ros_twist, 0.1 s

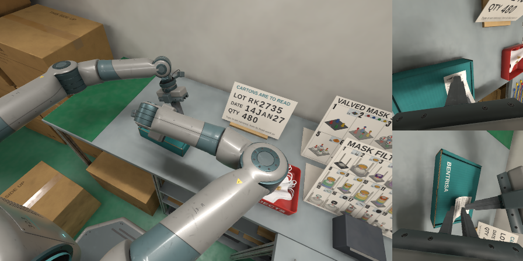R 617 -89 108, 53 0 -85, 85 1 53, 20. L 685 -85 84, -13 -44 -89, 4 -90 44, 0. Base. Camera 213 -359 750, 55 23 -80, 47 -88 7

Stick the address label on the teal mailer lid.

right_twist: {linear: {x: -0.129, y: -0.001, z: -0.029}, angular: {x: 0.00, y: 0.00, z: 0.00}}
right_gripper: {position: 0.020}
left_twist: {linear: {x: 0.000, y: 0.000, z: 0.000}, angular: {x: 0.00, y: 0.00, z: 0.00}}
left_gripper: {position: 0.000}
cmd_vel: {linear: {x: 0.000, y: 0.000}, angular: {z: 0.00}}
